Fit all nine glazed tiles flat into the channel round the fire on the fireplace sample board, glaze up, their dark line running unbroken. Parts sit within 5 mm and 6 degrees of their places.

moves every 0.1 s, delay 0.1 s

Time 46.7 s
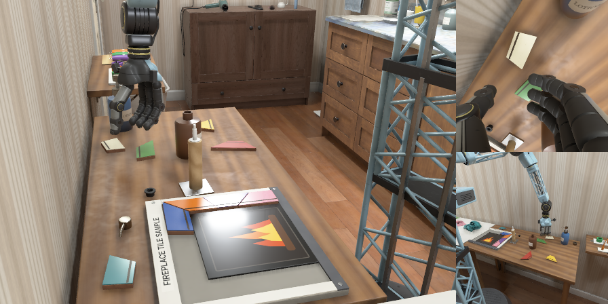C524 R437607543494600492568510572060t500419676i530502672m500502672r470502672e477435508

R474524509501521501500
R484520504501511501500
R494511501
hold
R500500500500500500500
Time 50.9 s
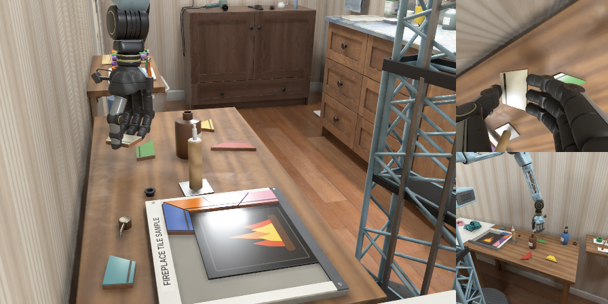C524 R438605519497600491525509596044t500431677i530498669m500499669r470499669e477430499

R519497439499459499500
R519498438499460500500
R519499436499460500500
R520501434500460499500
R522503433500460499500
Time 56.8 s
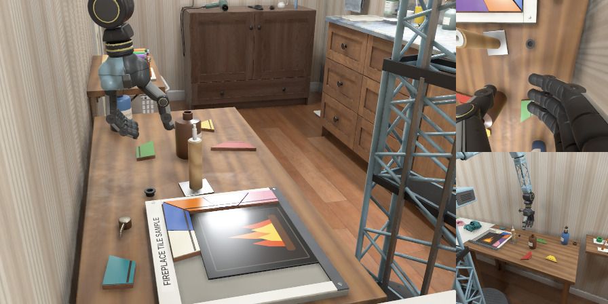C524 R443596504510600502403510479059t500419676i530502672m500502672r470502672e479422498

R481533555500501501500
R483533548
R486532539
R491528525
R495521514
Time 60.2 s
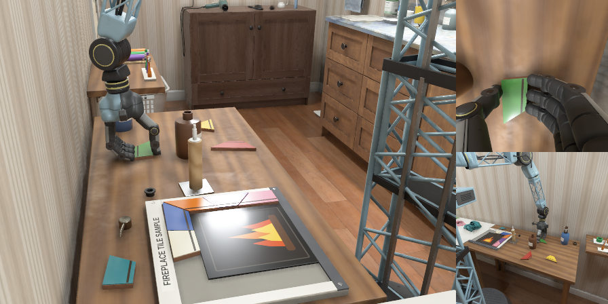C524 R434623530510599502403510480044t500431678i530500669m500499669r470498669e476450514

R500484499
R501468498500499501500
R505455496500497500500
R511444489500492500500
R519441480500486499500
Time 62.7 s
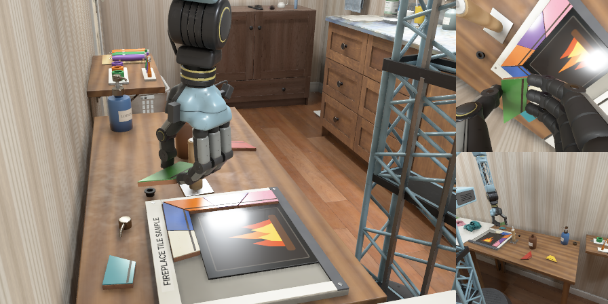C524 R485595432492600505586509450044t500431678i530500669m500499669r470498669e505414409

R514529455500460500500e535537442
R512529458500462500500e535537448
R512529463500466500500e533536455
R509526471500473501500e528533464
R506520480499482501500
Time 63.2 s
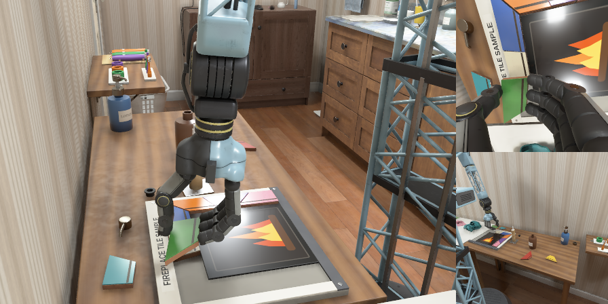C524 R491609413492600500599508507044t500431678i530500669m500499669r470498669e517428389

R503513489499490501500
hold
R500501500
hold
hold
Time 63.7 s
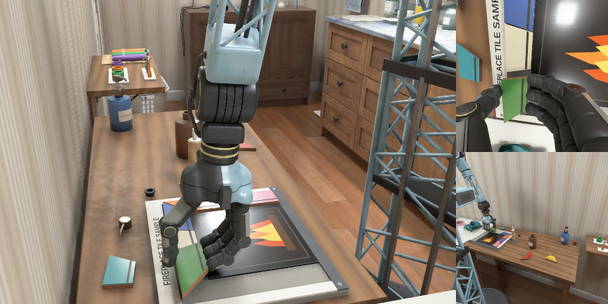C524 R492615407491600498596509525044t500431678i530500669m500499669r470498669e522436382

R500503502
R501506503
R500509503
R500508502
R499506503
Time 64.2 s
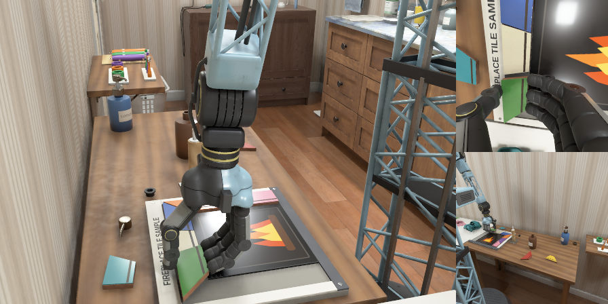C524 R492618408491600498596509525044t500431678i530500669m500499669r470498669e522439381

R499503504
R499501503
hold
hold
hold
Rt500489498i500503503m500503503r500503503
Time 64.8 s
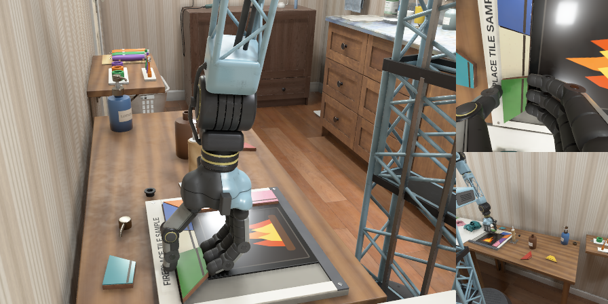C524 R492619409491600498596509525044t500431678i530500669m500499669r470498669e522441380

Rt500485496i500504503m500504503r500504503
Rt500485496i500505503m500505503r500505503
R500500500t500488497i500502501m500502501r500502501
Rt500496499i500499500
Rt500499501m500499500r500499500
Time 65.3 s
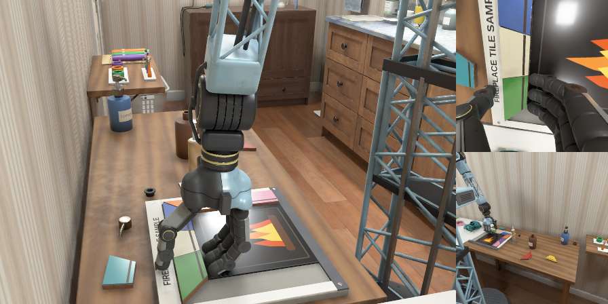C524 R492619409491600498596510524064t500416674i530504672m500503672r470503672e522441380

Rt500501501
Rt500502501
Rt500502501
Rt500502501
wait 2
R502493502500501500500t500501500
R505485506500503500500
R514478516500507500500
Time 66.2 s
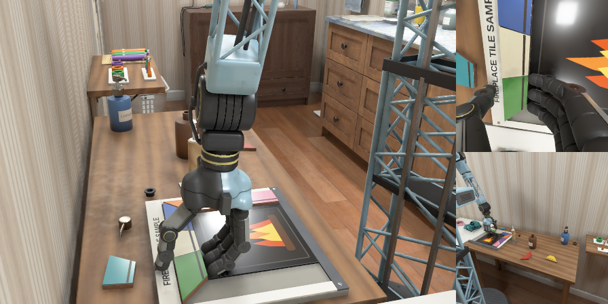C524 R492617409491600498597510524061t500419676i530502672m500502672r470502672e523438380

R523477528500512500500
R529481539500518500500
R531486547500522500500
R528490553500524499500
R524491556500524499500
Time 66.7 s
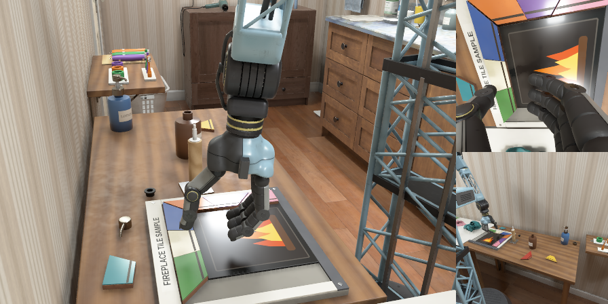C524 R503608424490599500599510501060t500419676i530502672m500502672r470502672e526434379

R518493558500525499500
R513494559501525500500
R507496560501526500500
R503497561500525500500
R499498562500525499500e446505552
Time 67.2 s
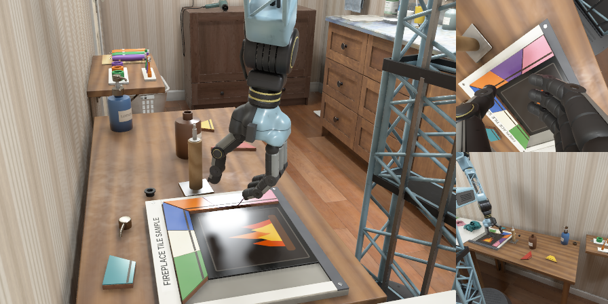C524 R512605452491599504591510459060t500419676i530502672m500502672r470502672e513437388

R496499562500525499500e448505557
R493500560500525499500e454506556
R492502558500523500500e459507556
R490503559500523500500e467514547
R489505562500524500500e475523533
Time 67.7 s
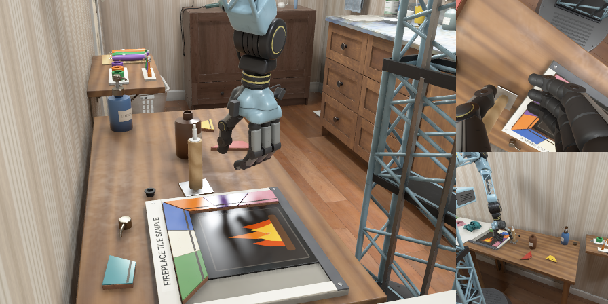C524 R511604482494600507565509425060t500419676i530502672m500502672r470502672e490441416

R489505562501524500500e484535520
R490506559501523500500e482529528
R491508559501523500500e477517547
R492509560500523500500e474506564
R494512559500522500500e477506569
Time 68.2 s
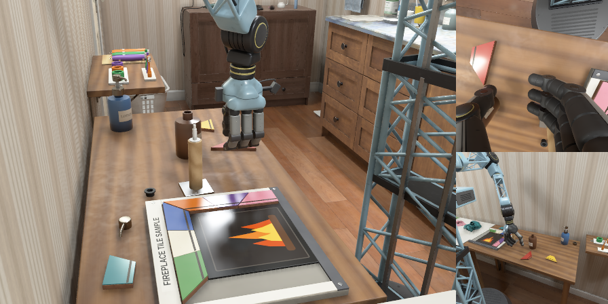C524 R507608515498600509526509404060t500419676i530502672m500502672r470502672e476453442

R496516553500520500500e482509567
R498518542501516500500e488512553
R499518527501510500500e493512535
R499514513501505501500e497512518
R500508504e499509506
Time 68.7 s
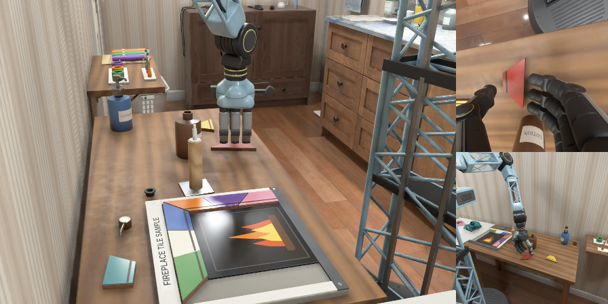C524 R505616536500600509499509400060t500419676i530502672m500502672r470502672e470458466

Re500504499
hold
hold
R500503500
R501506500500499500500
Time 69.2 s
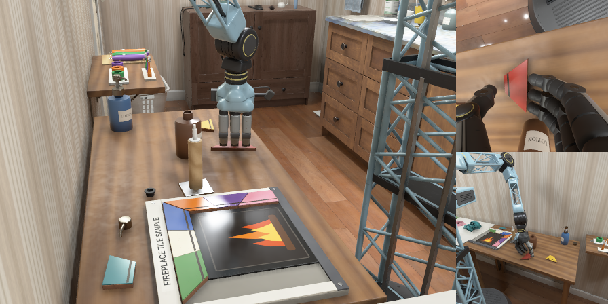C524 R506617537500600510498510400060t500419676i530502672m500502672r470502672e470459466

R501511500
R500513500
R500512500
R500509500
R500505500
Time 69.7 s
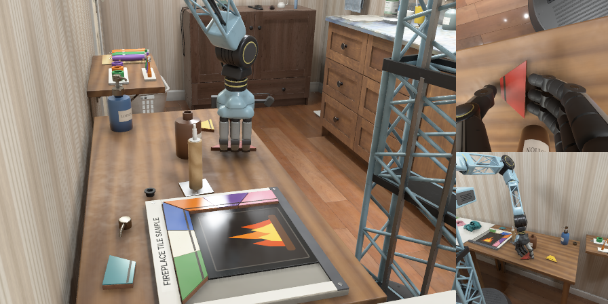C524 R506623537500600510499510400060t500419676i530502672m500502672r470502672e470464466

Rm500500501
Ri500501502r500502501
Rm500500502r500503502
Ri500502502r500504502
Rt500516503i500501501m500501501r500502501
Rt500517503i500497497m500497497r500497497
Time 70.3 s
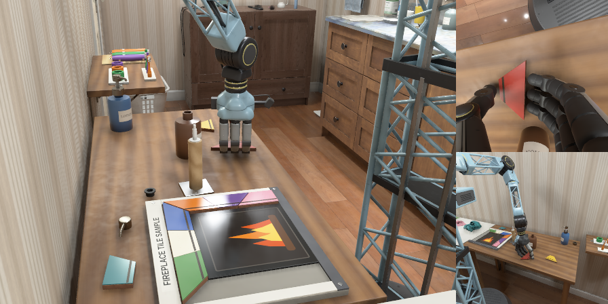C524 R506623537500600510499510400056t500421676i530501672m500501672r470501672e470464466

Rt500516503r500496497
Rt500516502i500496497r500495496
Rt500518501i500495496m500496497r500495496
Rm500495497r500494496
Ri500494496m500494496r500493496
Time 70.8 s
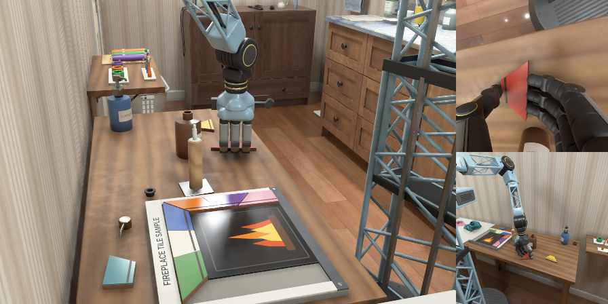C524 R506623537500599511499511401045t500431678i530499669m500499670r470499669e470465465

hold
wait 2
R500493498
R500484496
R500472489
R501466479499499499500
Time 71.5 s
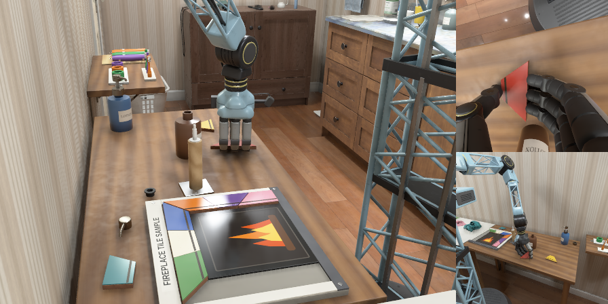C524 R506621536500599510499510401044t500431678i530499669m500499669r470499669e470462465

R502469460500498499500e510465461
R504478444500497500500
R507486433500497500500
R509489432500497500500
R510491433500497500500
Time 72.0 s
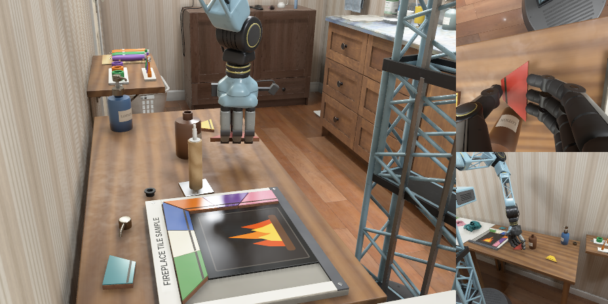C524 R507608515499600510502510400044t500431678i530499669m500499669r470499669e476448445

R511492432500497500500
R512494431499497500500
R513495432499497499500
R512497433499497499500
R511497432500497500500
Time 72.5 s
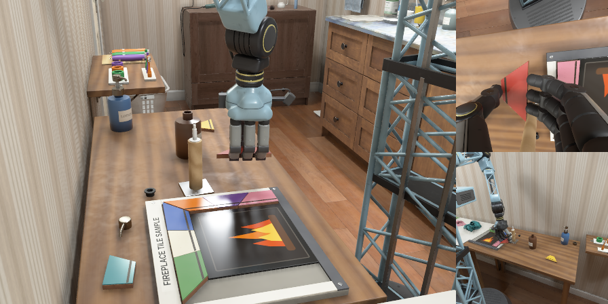C524 R512604478499600510508510401044t500431678i530499669m500499669r470499669e494436412

R510499432500497500500e542482455
R509500431500497500500e541482462
R506501432499497500500e536482471
R503502432499497500500
R500504432499496500500
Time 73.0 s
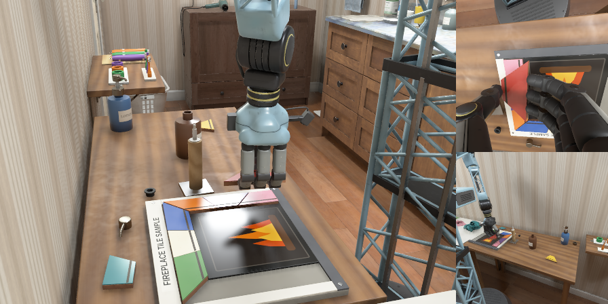C524 R515604448498600510512510401044t500431678i530499669m500499669r470499669e510429395

R497506432
R493506432500497500500
R489507433500497500500
R484509434499496500500
R480510437499497500500
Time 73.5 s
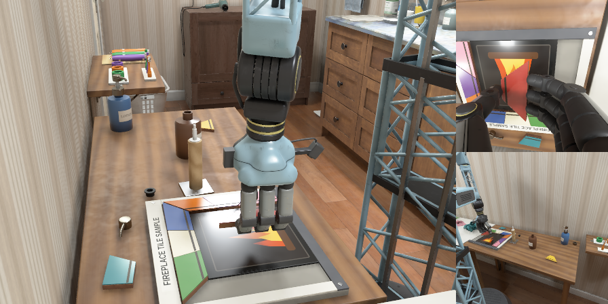C524 R513607414498599510518510402044t500431678i530499669m500499669r470499669e520424388

R477512444499498499500
R478513452499498500500
R483513466499498500500
R490511478
R495507491
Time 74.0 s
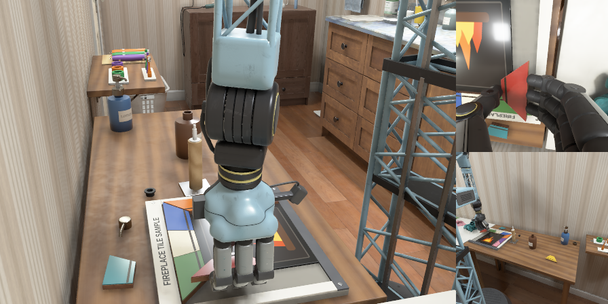C524 R502613388498600509522509403044t500431678i530499669m500499669r470499669e516429389

hold
hold
hold
hold
R501502502
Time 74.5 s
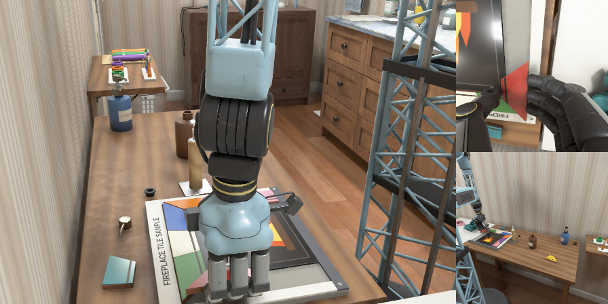C524 R501615385498600509522509403044t500431678i530499669m500499669r470499669e514431390

R501505502
R501508502
R499509500
R498507500
R496503499
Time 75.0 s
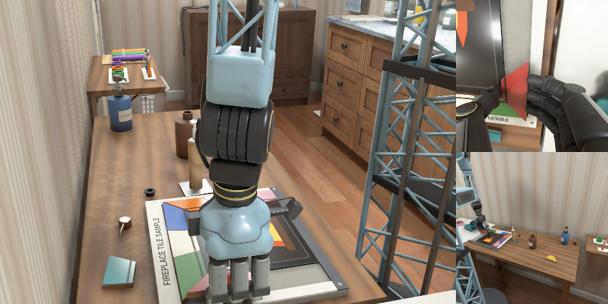C524 R501618386498600509522509403044t500431678i530499669m500499669r470499669e514435389

hold
R498500500
hold
hold
hold
R500499500501500500500t500489498i500503503m500503503r500503503
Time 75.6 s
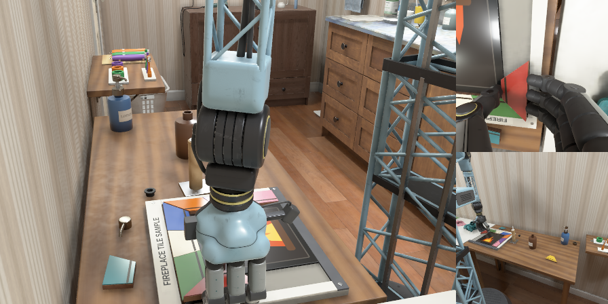C524 R500619386498600509522509403044t500431678i530499669m500499669r470499669e513435389

Rt500485496i500504503m500504503r500504503
Rt500485496i500505503m500505503r500505503
Rt500488496i500502501m500502501r500502501
Rt500495499
Rt500499501i500499500m500499500r500499500
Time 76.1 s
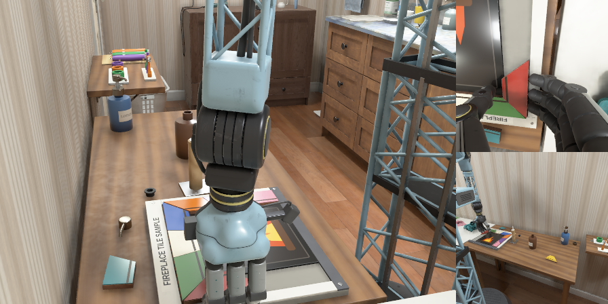C524 R500618386498600510522510403064t500416674i530503672m500503672r470503672e514435389

Rt500502502
hold
Rt500503501
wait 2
R501500497
R502500493
R503500490
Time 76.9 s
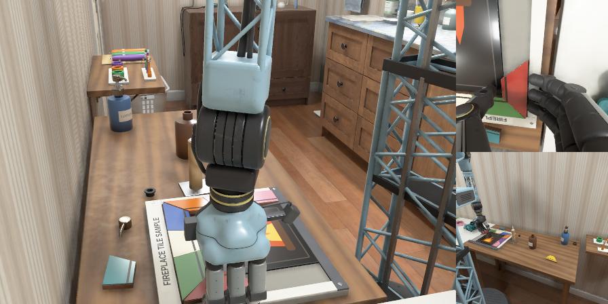C524 R500618385498600509522510403061t500418676i530502672m500502672r470502672e514435389

R503500491
R502500494
R500500498
R499499502
R499497505
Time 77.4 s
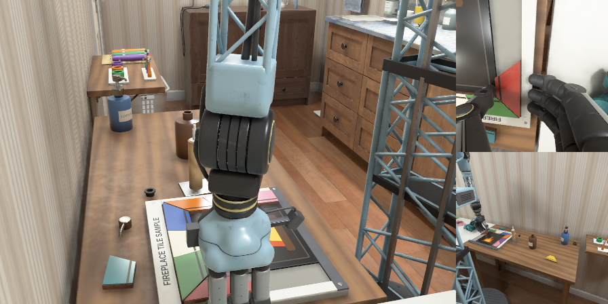C524 R501618382498600510522510403061t500418676i530502672m500502672r470502672e515435388

R499497504
hold
hold
hold
R499493503500502500500
R497485508500505500500
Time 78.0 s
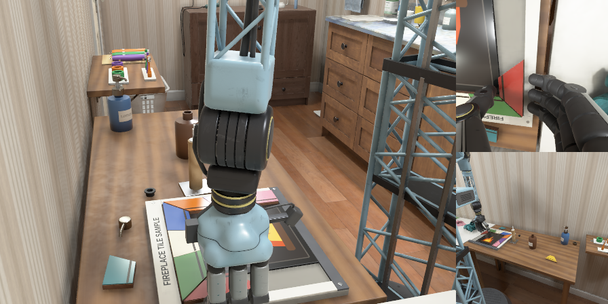C524 R501618383498600510522510403061t500418676i530502672m500502672r470502672e515434389

R493475520500514500500
R489470533500523500500
R484469547500532500500
R481471556500538500500
R480473562500542499500
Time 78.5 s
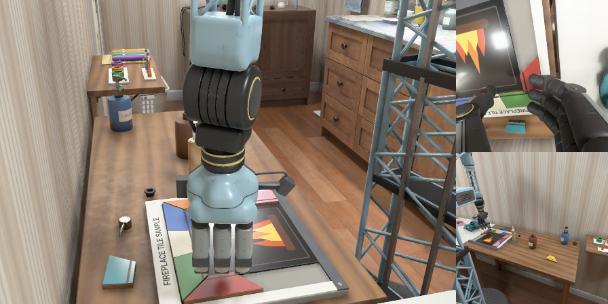C524 R496605398501600510487510401061t500418676i530502672m500502672r470502672e507420403

R480474564500542499500
R482474567500542499500
R483474568500542500500
R485474568500541500500
R486475568500540500500e485476566
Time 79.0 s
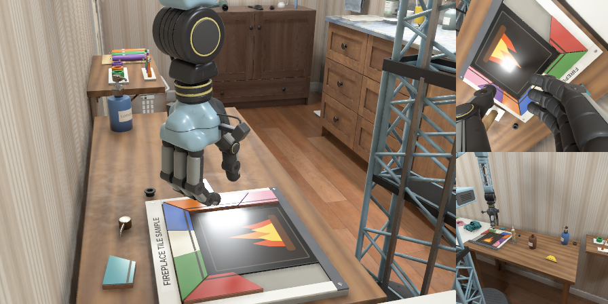C524 R488593427506600507429509430061t500418676i530502672m500502672r470502672e496409428

R488476568500539499500e490477563
R489476568500539499500e495477561
R492477569500540499500
R493480569500540500500
R495486569500539500500
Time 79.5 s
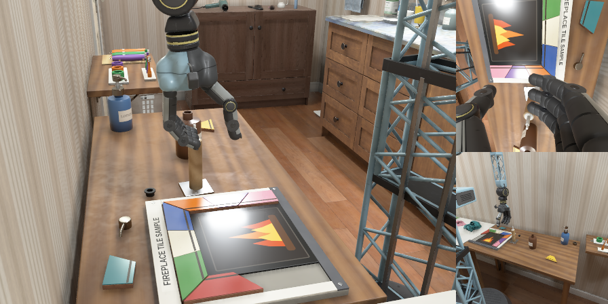C524 R483581461510600500401510492061t500418676i530502672m500502672r470502672e492397460

R497493567500538500500
R499499566500538500500
R501504565500538500500
R502507565500538500500
R503509566500539500500
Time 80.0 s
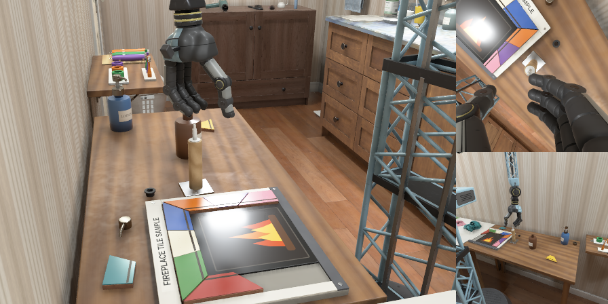C524 R483578494508600494418509556061t500418676i530502672m500502672r470502672e493394493

R504509566500541500500
R507510566500542500500
R507510564500541500500
R508510562501541500500
R508510560501541500500
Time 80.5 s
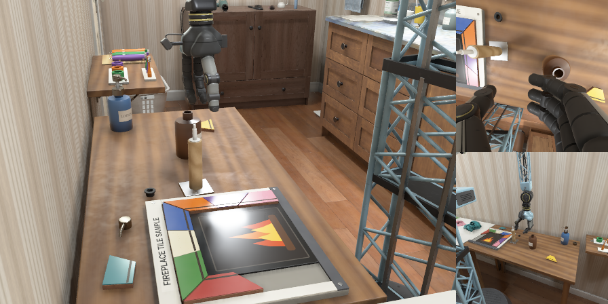C524 R486583530502599490481510598061t500418676i530502672m500502672r470502672e500400528

R509510558500542500500
R508512557500542500500
R507516554500541500500
R506522551501541500500e507524533
R505529550501541501500e506529534
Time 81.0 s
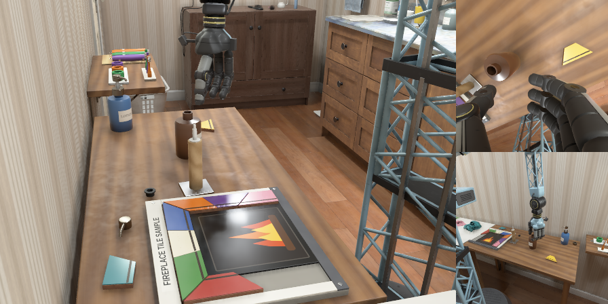C524 R490590558496600491550510586061t500418676i530502672m500502672r470502672e506409546

R505534548501541501500e504534532
R503536546501540500500e502538528
R501537542500538500500e500537523
R499537536501533500500
R499535527501525500500
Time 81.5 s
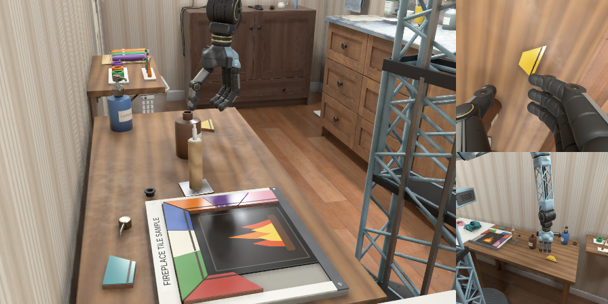C524 R493607581492600496594509533061t500418676i530502672m500502672r470502672e504428557

R498528515501515501500
R499519507501507501500
R500508503
hold
hold
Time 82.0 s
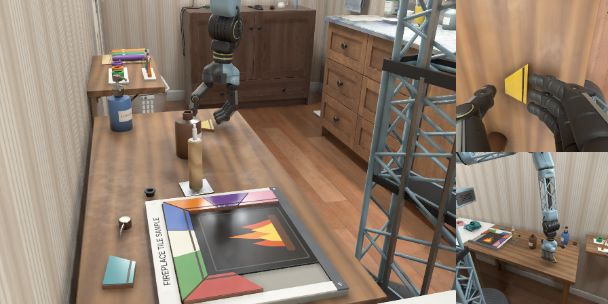C524 R493617587491600498598509515061t500418676i530502672m500502672r470502672e505436561

R500500499500500500500
hold
hold
R499503501
R500507502500501500500
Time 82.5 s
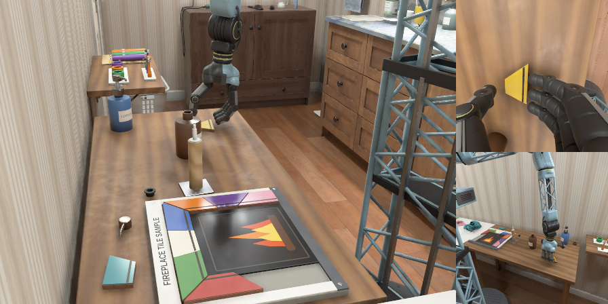C524 R492617587491600499598509515061t500418676i530502672m500502672r470502672e505436561

R500511502
R499513501
R500512500
R501510500
hold
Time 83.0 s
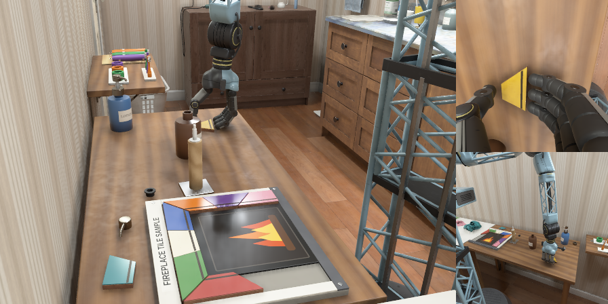C524 R492623588491600498599509514060t500418676i530502672m500502672r470502672e505441563

Ri500500501
R499502501i500501502m500501502r500502502
Ri500500502
Ri500501502m500502502
Rt500516503i500501501m500501501r500501501
Rt500517503i500498497m500497497r500497497
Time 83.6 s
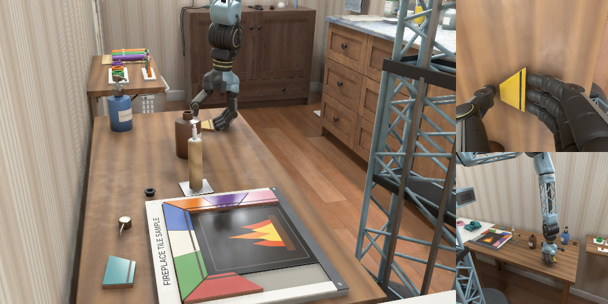C524 R492623588491600499599509514059t500419676i530500672m500501672r470501672e505441563

Rt500517503i500498498r500496497
Rt500516502i500498498m500497497r500496497
Rt500517501i500497497m500496497r500495496
Rt500517501m500495496
Ri500496497m500494496r500494496
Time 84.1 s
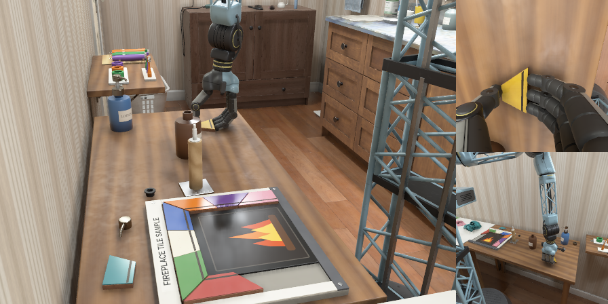C524 R492623588490599498599510514045t500431678i530500670m500500670r470499670e506442564

hold
hold
hold
R502493499
R503484498
R506472492500498499500
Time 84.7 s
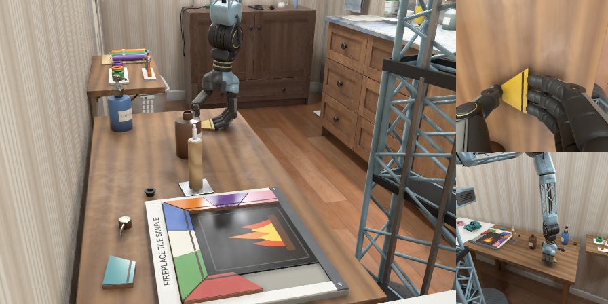C524 R492622588490599499599510514044t500432678i530500669m500500669r470499669e506439564

R510467486500496499500
R511473485500495500500
R511486486500496500500
R510495487500496500500e519492515
R508496487500496500500e515494512
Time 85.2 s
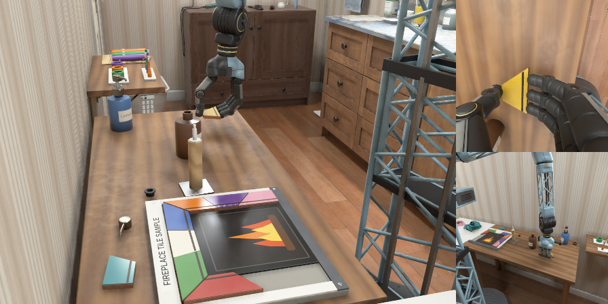C524 R497611582491600499598509520044t500432678i530500669m500500669r470499669e514427567

R509495486499496500500e509494506
R510495486499496500500e500493497
R509496485499496500500e484495482
R510496482500495500500e470495467
R513495474500493500500e464496459
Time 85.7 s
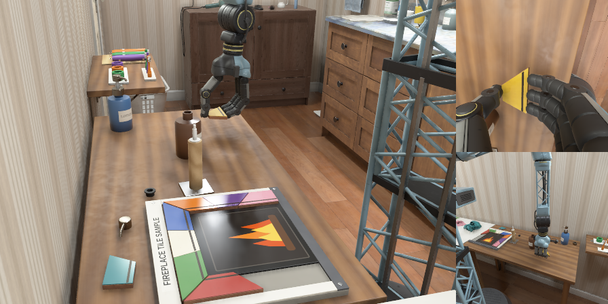C524 R500609576491600497596510526044t500432678i530500669m500500669r470499669e514425565

R516494469500491500500e465498457
R518493465500490500500e467498456
R519493458500488499500e467500451
R520492450500486499500e466502445
R518492444500484500500e467504440
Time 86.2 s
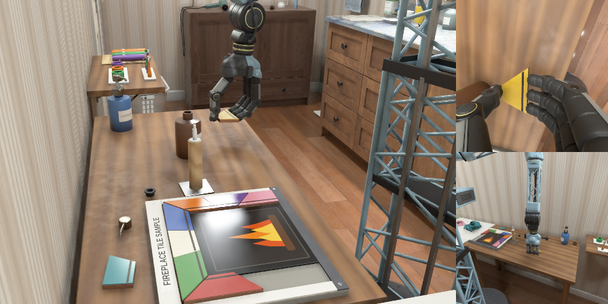C524 R508606560491599496591510540044t500432678i530500669m500500669r470499669e496424544

R517493441500483500500e469506438
R515494438500483500500e472507435
R512494437500483500500e476507432
R510496436500483500500e480508430
R507497436500483499500e485508428
